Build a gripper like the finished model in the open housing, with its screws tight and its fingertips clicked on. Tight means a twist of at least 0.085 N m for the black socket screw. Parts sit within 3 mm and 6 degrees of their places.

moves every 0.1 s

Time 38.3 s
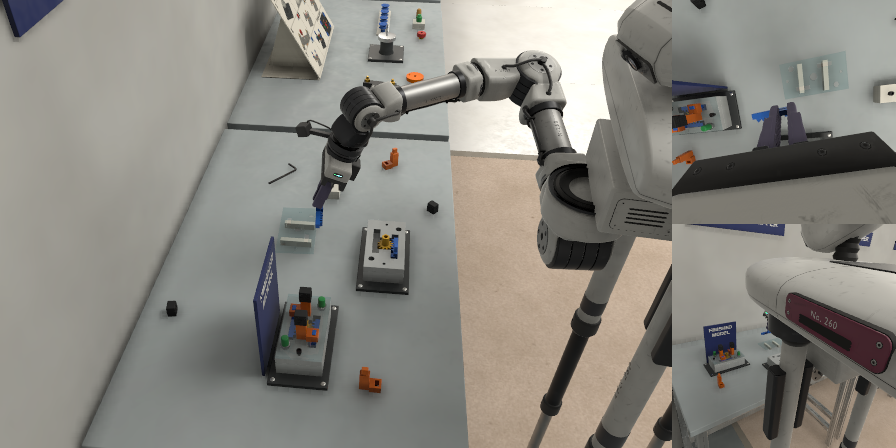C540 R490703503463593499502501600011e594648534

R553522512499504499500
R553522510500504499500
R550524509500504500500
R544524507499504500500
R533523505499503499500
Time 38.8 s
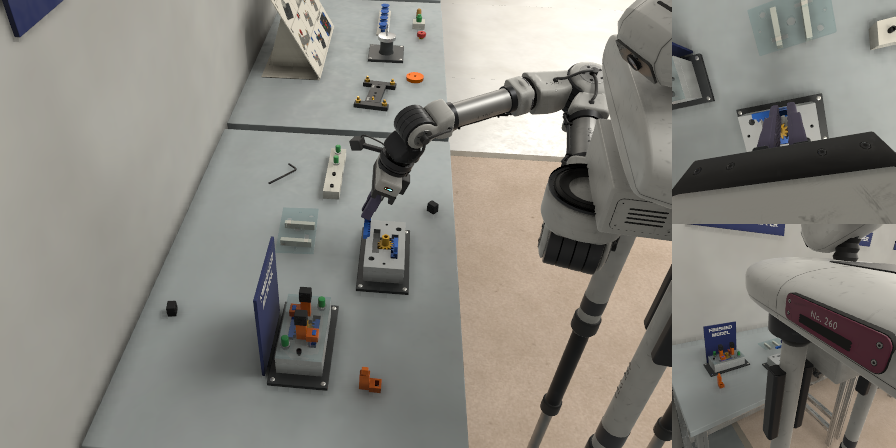C540 R515714508463593501509502600011e621653532

R522521503
R511516502
R504511501
hold
R500502500500501500500
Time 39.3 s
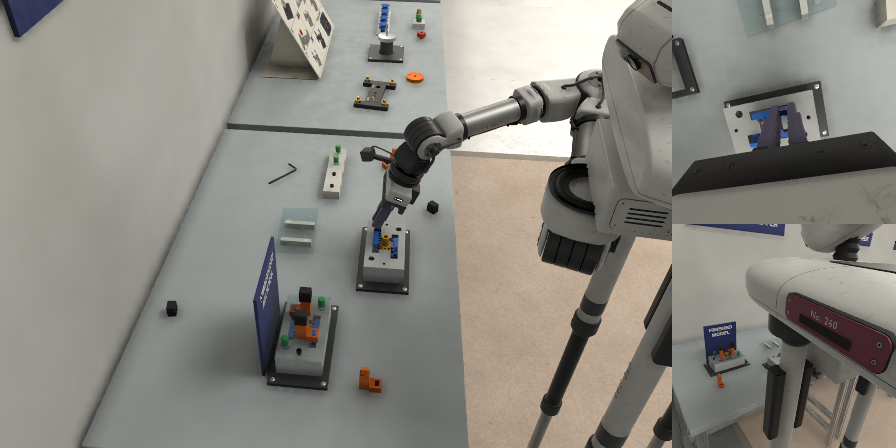C540 R519720508463593502510502600011e627656531

R500500500
hold
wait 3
R498501499500499493500
R496502498500499487500
R495503498500499489500
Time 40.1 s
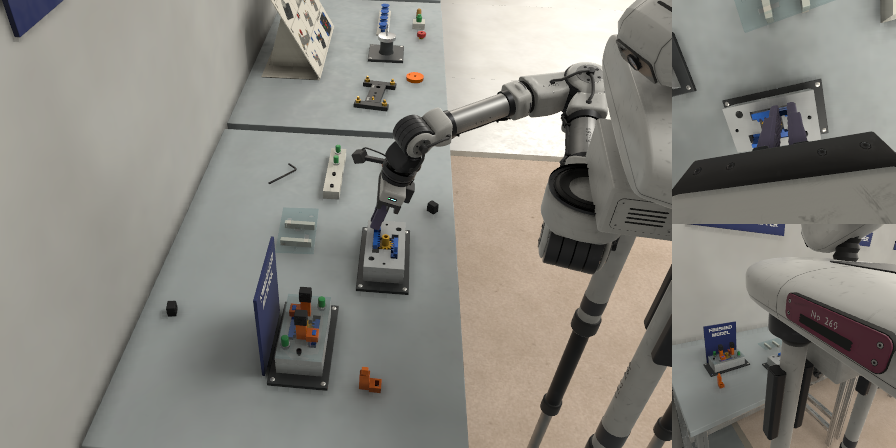C540 R518721508474597501509501600011e621653532

R498504499500500495500
R500503500
R499502500501500501500
R499502500501500507500
R502501500501500512500
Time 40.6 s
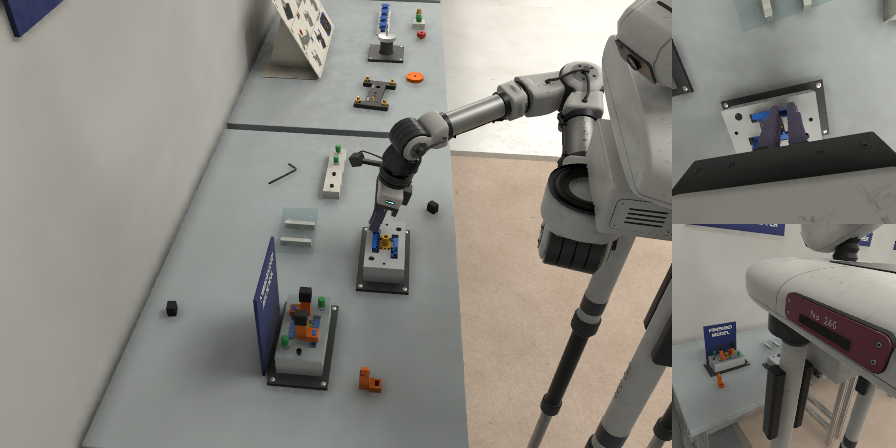C540 R517722508471596503510500600011e618653533

R502502500501500512500
R501503500
R500503500500500502500
hold
hold
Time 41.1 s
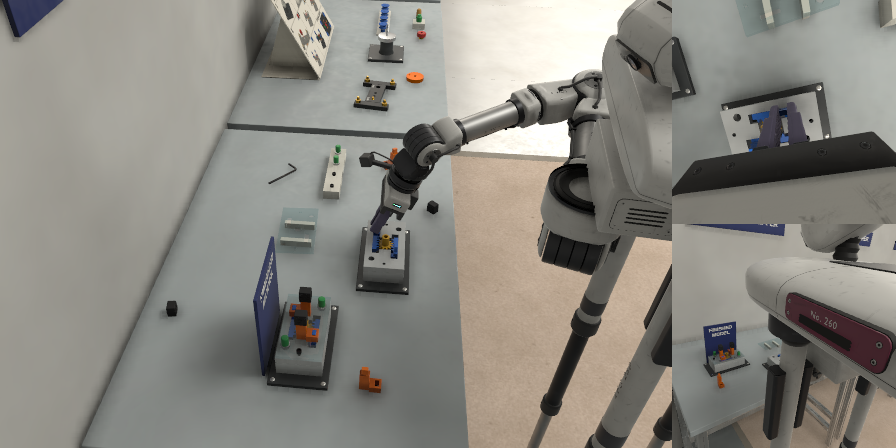C540 R518723508463593503510500600011e626657532

hold
R500502500
R500504500
R500505500
R500504499
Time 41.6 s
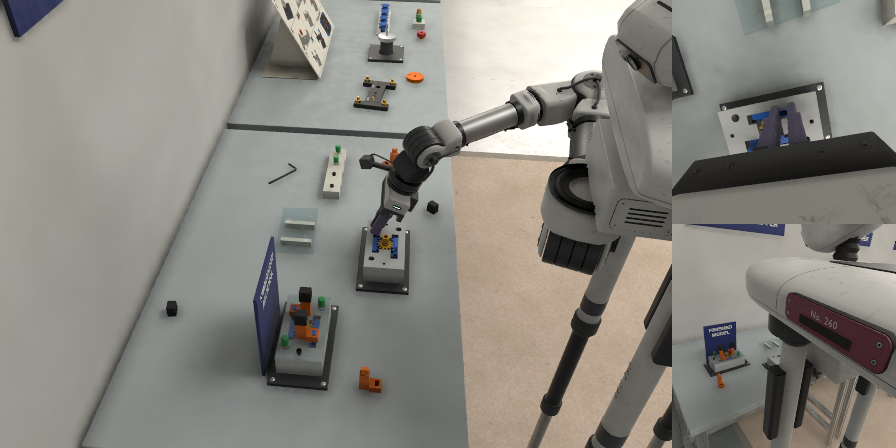C540 R518724508463593503510501600011e625658532

hold
hold
R500502500
hold
hold
R500502500500500500515
R500502500500500500511
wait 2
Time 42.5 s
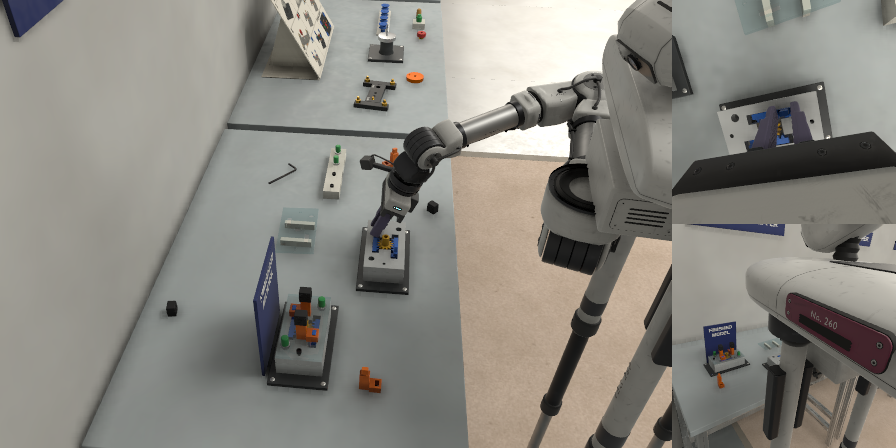C540 R518725508462593503510500600026e626658532

hold
hold
hold
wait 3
R500497500
R500492500
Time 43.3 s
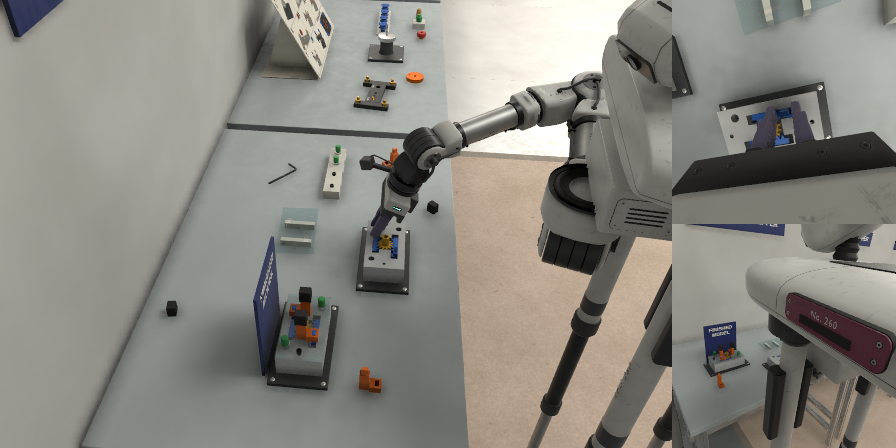C540 R518724507462593503510500600022e626658532

R499487500500498499500
R496484500500496499540
R492487501500492498540
R488491502500488497540
R486497503500484496540
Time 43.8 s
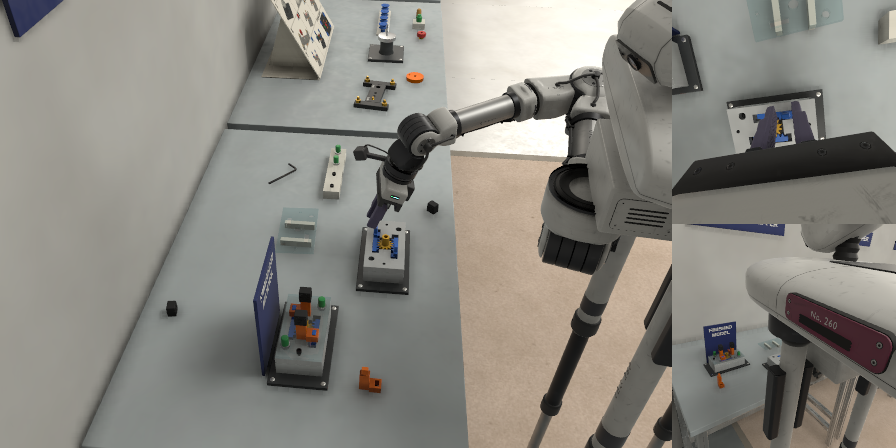C540 R515718508465594500499500600026e622655532

R484501503500482496540
R483503504500481496540
R483503504501481495540
R483503504501481495540
R483503503502481496527
